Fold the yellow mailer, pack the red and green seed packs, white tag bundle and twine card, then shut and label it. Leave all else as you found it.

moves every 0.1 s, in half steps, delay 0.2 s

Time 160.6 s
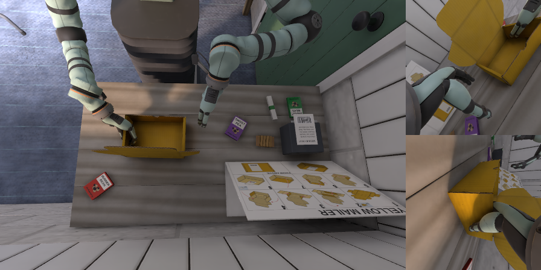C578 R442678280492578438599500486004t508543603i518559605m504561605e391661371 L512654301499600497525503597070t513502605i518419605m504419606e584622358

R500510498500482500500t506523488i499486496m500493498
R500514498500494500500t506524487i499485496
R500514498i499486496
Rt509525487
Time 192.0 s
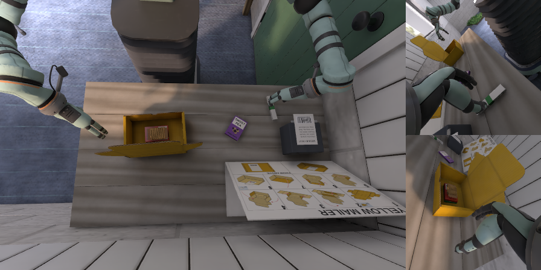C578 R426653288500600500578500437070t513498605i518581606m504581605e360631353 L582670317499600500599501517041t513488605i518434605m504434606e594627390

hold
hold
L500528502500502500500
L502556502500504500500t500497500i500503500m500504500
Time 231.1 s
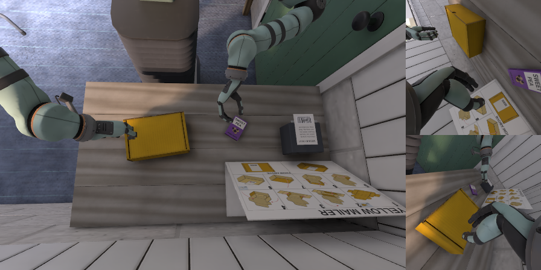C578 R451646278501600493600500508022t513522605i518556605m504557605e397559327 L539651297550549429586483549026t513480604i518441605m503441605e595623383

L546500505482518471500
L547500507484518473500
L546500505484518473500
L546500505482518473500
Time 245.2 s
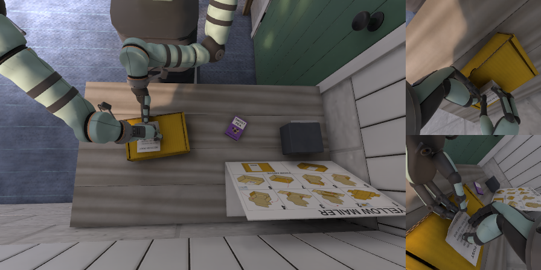C578 R467664281501600494600500509022t512522604i518556605m504557605e407576321 L464660294510518402518403484006t512471604i514456605m503451608e520658361

Lt501501500m500494496
L502504502t500498501i502499500m500490500
L500504508i502499500m500488502
L499504518
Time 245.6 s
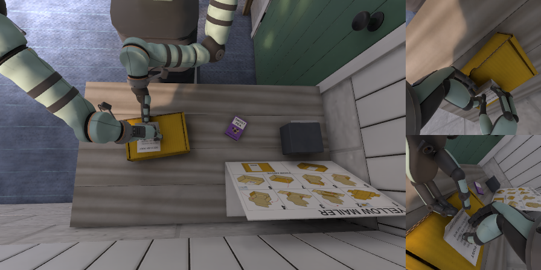C578 R467664281501600494600500509022t512522604i518556605m504557605e407576321 L464660294510518402518403484012t513476604i516448605m504454600e520658361

Rt505502500 L497502524m500488503
L496500530496500498500m501489504
L496498538490500497500
Ri499505501 L496496534488500497500m500495504
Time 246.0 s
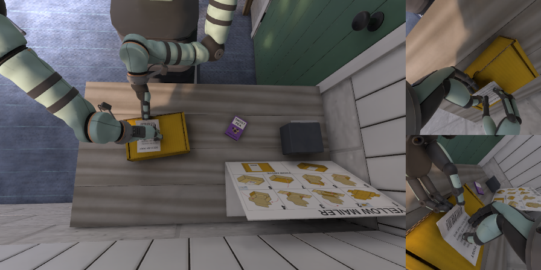C578 R467664281501600494600500509022t512522604i518556605m504557605e407575321 L464660298511517402518403485014t513474605i517447605m504447602e519660365

L497494520492500498500m499504501
L501496510m499507500
L500498504498500500500
Rt505502500
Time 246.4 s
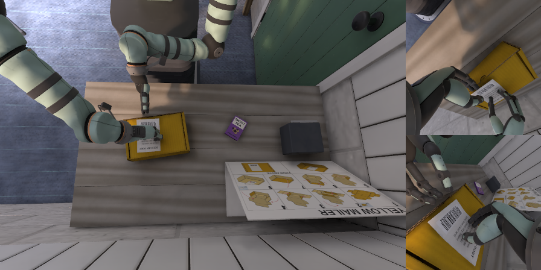C578 R467664281501600494600500509022t512522604i518556605m504557605e407575321 L463659304511510401516402492017t512474605i517447605m503442606e520661368

L502498500
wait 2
Ri500505501
L502500500
hold
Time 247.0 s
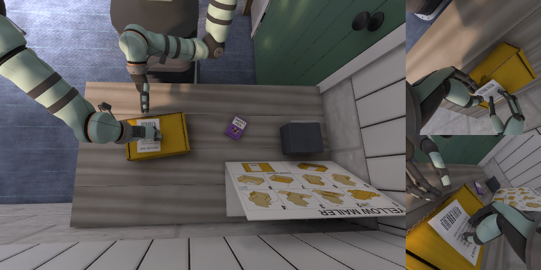C578 R467664281501600494600500509022t512522604i517556605m504557605e407575321 L463659304511509401516402492014t512474605i517447605m503447605e520661367

Rt505502499
hold
Rt505502500
R500508500t500499500 L504496500
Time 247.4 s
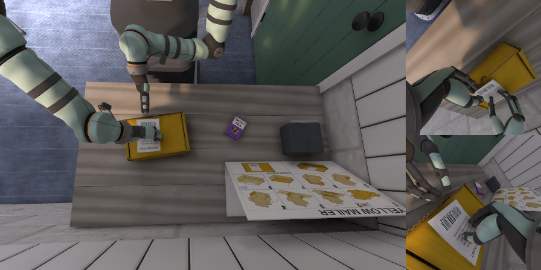C578 R467665281501600495600500509020t516524604i517556605m504557605e406576321 L463660304511509401516402492014t512474605i517447605m503447605e521661367

R501506488t497498501 L518494507498512500500
R504504472t496498501 L539490514496526500500
R508504461t495498500 L551490513496532502500
R506504462t495498500i500504501 L553490507496534502500t500503500i500498500m500498500
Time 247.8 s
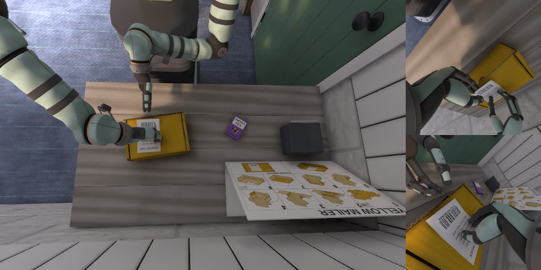C578 R467664277501600495600499509022t515523604i518558606m504557605e408578321 L468658306498508400515402492014t512474605i517447605m503447605e529661367

R503506476i500503501 L552492503496534500500t500508500i500492500m500492500
R500506492i500502501 L550494501496532500500t500510500i500490500m500490500
R497492510 L550494499496532500500
R494480526t501500500i499501500 L552494497494534500500
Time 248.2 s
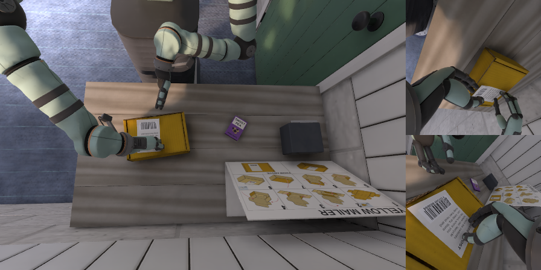C578 R468664273501600495600499509024t511522604i518559606m504557605e411581321 L477657307476505403514401491026t512480605i517441605m503441605e554654365

R491482551i500498499 L552492499494534500500
R488494573i500497499 L552490501496532500500
R490510559i500497499 L554492501496530500500
R494520530 L560492498496526500500
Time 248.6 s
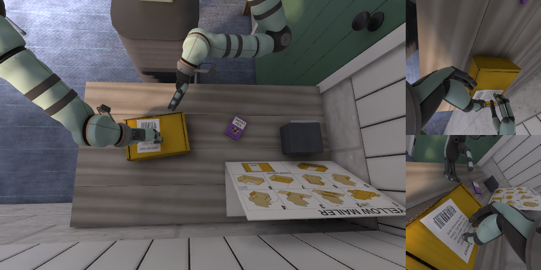C578 R467662283501600494600500509024t512521604i518559606m504557605e405572322 L488656307452502412513401491035t512484605i517437605m503437605e578637366

R495514522 L574492497498516502500
R494504530 L584490499t500502500i500499500m500499500
R492504539 L563486510t500507500i500493500m500493500
R490504541i500502501 L535482522t500513500i500488500m500488500
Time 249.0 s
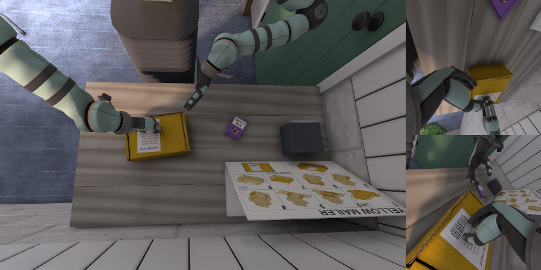C578 R466665289501600494600500509022t512522604i517556605m504557605e402571322 L504655306442500419513401491035t512484605i517437605m503437605e594617374

R492504529t502505499i500498500m500498500 L522480527t500517500i500484500m500484500
R495502510t503510498i500495499m500497499 L520482525t500518499i500482500m500482500
R498482500t502512497i500493498m500496499 L513488515t501516499m500484500
R494456496t501508498 Li500491499
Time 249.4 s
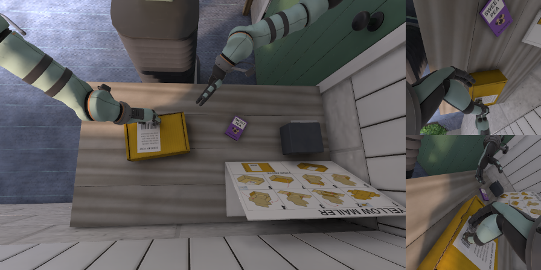C578 R465665295501600494600500509017t512526603i517555605m504555605e400570323 L511651312442500419513401491068t512501605i518419606m503420606e599608380

R469440488t500496502i500505502m500506501 Lt500505499
R441438478t499474505i500521504m499523503 Lt500502500
R420448475t500461502i500534502m500530502 L496496504
R408462478t500464498i500532498m500529499
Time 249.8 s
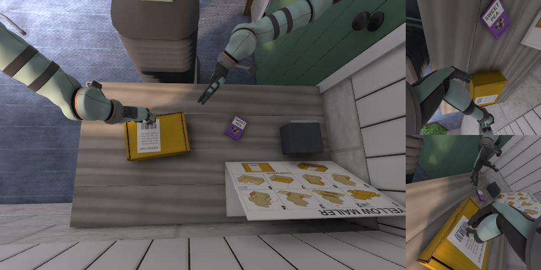C578 R458654291501600494600500509021t513526605i517557606m504560606e395562326 L512651312442499419513401491081t513511603i518412605m503410606e599607381

R403472480t500477497m500518498
R403476482e439500524
R407478484e433514524
R415480485e439518524
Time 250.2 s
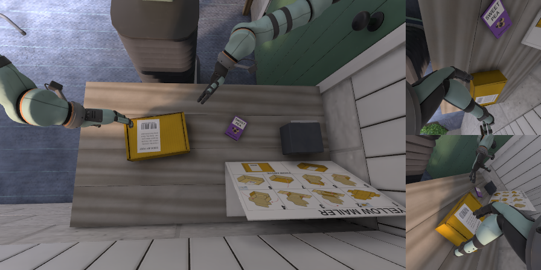C578 R438647286501600494600499509081t513490603i517587605m504589605e381559332 L512651312442500419513401491081t513510603i518412605m503410606e599607381

R441484492e463514514
R472492498e484510505
R490496499e496506500
hold
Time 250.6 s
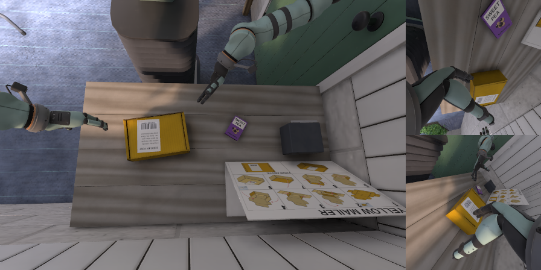C578 R424644284501600494600500509081t512489603i517587605m503590605e372562336 L512650312442500419513401491081t513510603i518412605m503410606e599607381

hold
hold
hold
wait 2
L498498504
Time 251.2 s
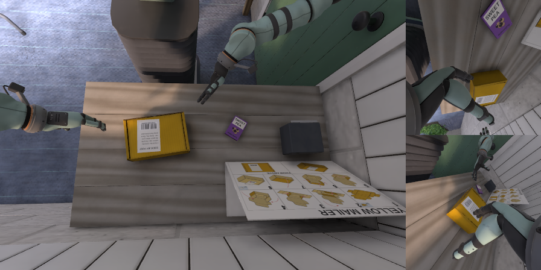C578 R424644284501600495600500509081t512489603i517587605m503590605e371562336 L512650312442500419513401491081t513510603i518412605m503410606e599607381

hold
hold
hold
hold
hold
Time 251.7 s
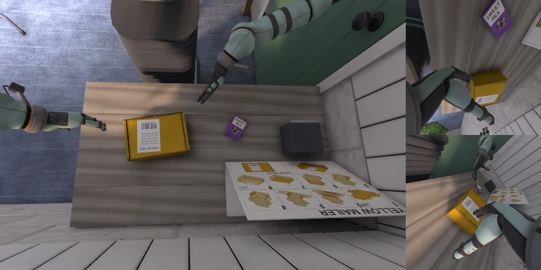C578 R424644284501600495600500509081t512489603i517587605m503590605e371562336 L512651312442500419513401491081t513510603i518412605m503410606e599607381

hold
hold
hold
hold
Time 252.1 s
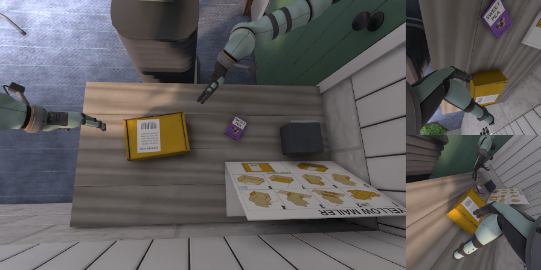C578 R424644284501600495600500509081t512489603i517587605m503590605e371562336 L512651312442500419513401491081t513510603i518412605m503410606e599607381

hold
hold
hold
hold
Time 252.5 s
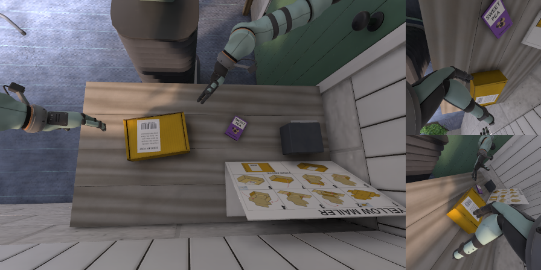C578 R424644284501600495600500509081t512489603i517587605m503590605e371562336 L512651312442500419513401491081t513510603i518412605m503410606e599607381

done
